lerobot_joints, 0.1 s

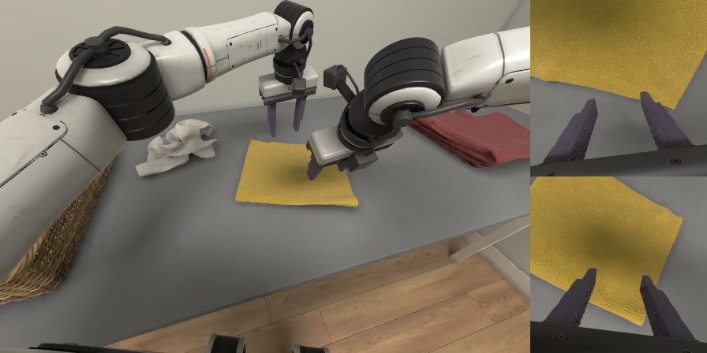R joints 125 31 -114 119 -94 69 65, 478 -101 869, 46 2 -89, 34 -93 16, 63. L joints 102 -7 -96 35 -86 84 -116, 651 -1 864, 25 -1 -97, -36 93 -10, 62. Torso joints 200. Base. Head 6 46. Camera 150 8 1170, 69 7 -72, 10 -100 0
{"right_j1.pos": 125.2, "right_j2.pos": 30.9, "right_j3.pos": -113.7, "right_j4.pos": 118.6, "right_j5.pos": -93.6, "right_j6.pos": 68.5, "right_j7.pos": 65.0, "right_grip.pos": 49, "left_j1.pos": 101.6, "left_j2.pos": -6.8, "left_j3.pos": -96.5, "left_j4.pos": 34.7, "left_j5.pos": -86.1, "left_j6.pos": 83.7, "left_j7.pos": -116.5, "left_grip.pos": 49, "t1.pos": 199.8, "forward.pos": 0.0, "left.pos": 0.0, "turn_left.pos": 0.0, "pan.pos": 5.6, "tilt.pos": 45.8}

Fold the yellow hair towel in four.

{"right_j1.pos": 124.4, "right_j2.pos": 26.7, "right_j3.pos": -113.3, "right_j4.pos": 120.2, "right_j5.pos": -95.7, "right_j6.pos": 68.8, "right_j7.pos": 79.8, "right_grip.pos": 49, "left_j1.pos": 100.5, "left_j2.pos": -9.7, "left_j3.pos": -97.1, "left_j4.pos": 32.1, "left_j5.pos": -86.9, "left_j6.pos": 82.6, "left_j7.pos": -124.4, "left_grip.pos": 49, "t1.pos": 200.2, "forward.pos": 0.0, "left.pos": 0.0, "turn_left.pos": 0.0, "pan.pos": 5.6, "tilt.pos": 45.8}
